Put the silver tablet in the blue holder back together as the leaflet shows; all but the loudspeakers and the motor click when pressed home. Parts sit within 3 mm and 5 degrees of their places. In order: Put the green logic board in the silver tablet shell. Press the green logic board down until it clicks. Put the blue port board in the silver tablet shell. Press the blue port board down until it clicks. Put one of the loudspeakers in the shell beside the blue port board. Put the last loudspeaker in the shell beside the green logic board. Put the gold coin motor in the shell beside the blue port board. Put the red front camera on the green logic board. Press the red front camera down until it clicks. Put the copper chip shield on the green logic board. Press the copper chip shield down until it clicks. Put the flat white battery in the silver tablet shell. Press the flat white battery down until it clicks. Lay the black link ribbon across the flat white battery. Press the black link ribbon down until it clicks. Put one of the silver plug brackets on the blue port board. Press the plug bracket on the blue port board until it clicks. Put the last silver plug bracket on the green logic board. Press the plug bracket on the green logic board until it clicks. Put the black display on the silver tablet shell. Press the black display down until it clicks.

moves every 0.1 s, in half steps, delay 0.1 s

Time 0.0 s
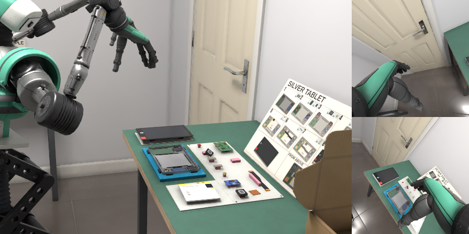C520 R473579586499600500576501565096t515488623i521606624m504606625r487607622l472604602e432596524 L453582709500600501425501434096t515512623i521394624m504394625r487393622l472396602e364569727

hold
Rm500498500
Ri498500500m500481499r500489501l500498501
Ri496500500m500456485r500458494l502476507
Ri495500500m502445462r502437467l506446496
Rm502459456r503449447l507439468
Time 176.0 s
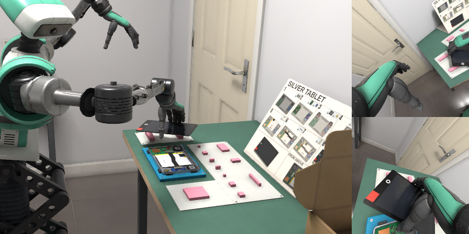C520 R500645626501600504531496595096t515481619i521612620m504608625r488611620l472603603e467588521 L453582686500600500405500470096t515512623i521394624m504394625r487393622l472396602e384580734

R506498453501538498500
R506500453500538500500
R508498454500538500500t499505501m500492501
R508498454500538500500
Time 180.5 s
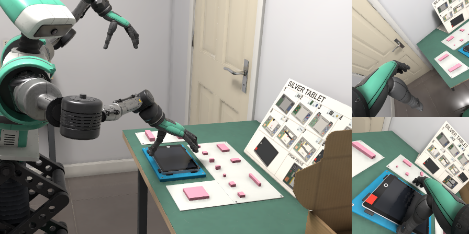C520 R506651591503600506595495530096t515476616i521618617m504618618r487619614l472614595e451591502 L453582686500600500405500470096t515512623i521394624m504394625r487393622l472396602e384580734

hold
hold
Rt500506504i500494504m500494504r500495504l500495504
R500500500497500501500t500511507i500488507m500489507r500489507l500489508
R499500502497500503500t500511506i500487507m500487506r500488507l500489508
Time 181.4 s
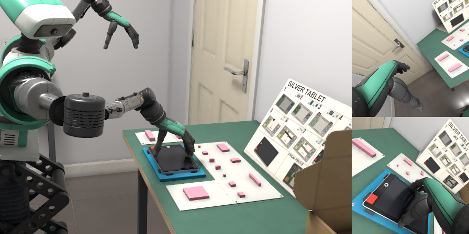C520 R505651592500600502595499530093t515491624i521598626m504599625r487600622l472600605e452590503 L453582686500600500405500470096t515512623i521394624m504394625r487393622l472396602e384580734

R500500500497500501500t500505500i500498500m500498500l500503499
R500504500l500499500
R500508500t500500499
R500512500t501500500m500498500
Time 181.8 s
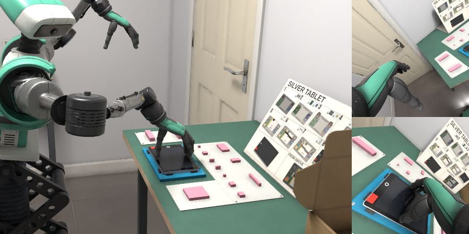C520 R505652592500600500595500530085t515497625i521596626m504597625r487598622l473597606e453590504 L453582686500600500405500470096t515512623i521394624m504394625r487393622l472396602e384580734

R500516500t500499500m500499500
R498522499499500502500
R498526499m500501501
R496530499t500501500
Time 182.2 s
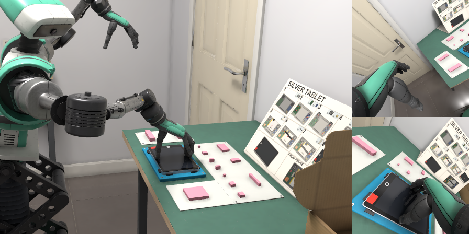C520 R506653592501600501595499530085t515496624i521596626m504596625r487598622l473594607e454590504 L452582686500600500405500470096t515512623i521394624m504394625r487393622l472396602e384580734

R496532499
Rm501502501
Rt501502500
Rm501503502
hold
Rt501501501i500502500m501505502r500501500l499505498
R497516497t502495500i500506500m501512501r500507500l499509496
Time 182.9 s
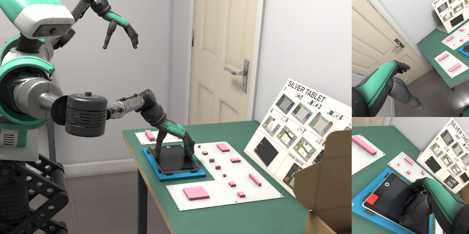C520 R506653592501600501595499530086t514495624i521596625m503596624r487598622l473594607e454590505 L452582686500600500405500470096t515512623i521394624m504394625r487393622l472396602e384580734

R497496497499500502500t502494500m502514501l499507496
R498462488t502493499i500504499m502515501l500505497
R499426480t500497500e476480480
R492406467t499500500m499498500e466478473
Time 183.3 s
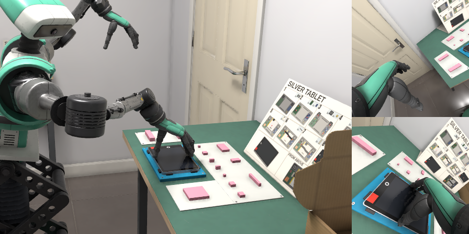C520 R505650591501600500596499530096t516489624i521603625m505609626r487604622l472600605e453590503 L453582686500600500405500470096t515512623i521394624m504394625r487393622l472396602e384580734

R487406458m499494499e458486466
R487412452e459494468
R490416455e461496474
R493434465
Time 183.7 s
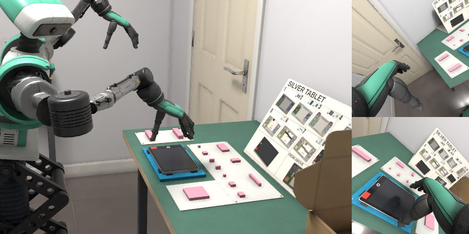C520 R503632583501600501596499530096t515489623i521599626m505605625r487605622l473600605e445587497 L452582685500600500405500470096t515512623i521394624m504394625r487393622l472396602e383579734

R494456476
R496478488
R500492496
hold
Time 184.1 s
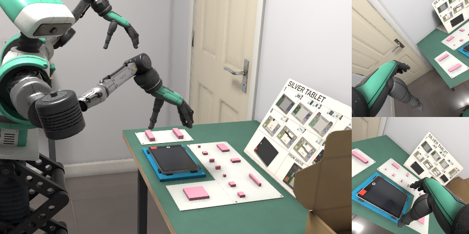C520 R502622578500600501595500530096t515489624i521599626m505605625r487605622l473600605e441587495 L453582685500600500405500470096t515512623i521394624m504394625r487393622l472396602e383579734

hold
hold
hold
hold
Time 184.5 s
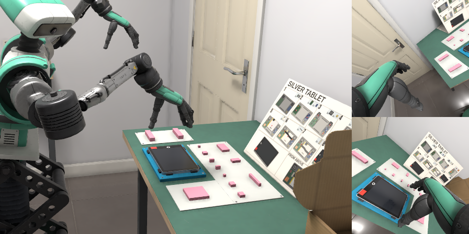C520 R502622578500600500595500530096t515489624i521599626m505605625r487605622l473600605e441587495 L453582686500600500405500470096t515512623i521394624m504394625r487393622l472396602e383579734

hold
hold
hold
hold
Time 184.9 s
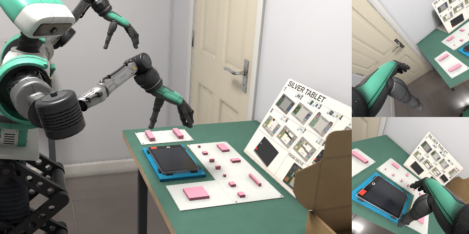C520 R502622578500600500595500530096t515489624i521599626m505605625r487605622l473600605e441587495 L453582686500600500405500470096t515512623i521394624m504394625r487393622l472396602e383579734

hold
hold
hold
hold
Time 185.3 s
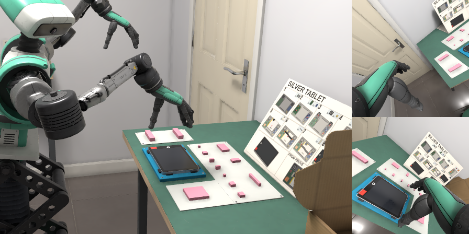C520 R502622578500600500595500530096t515489624i521599626m505605625r487605622l473600605e441587495 L453582686500600500405500470096t515512623i521394624m504394625r487393622l472396602e383579734

done
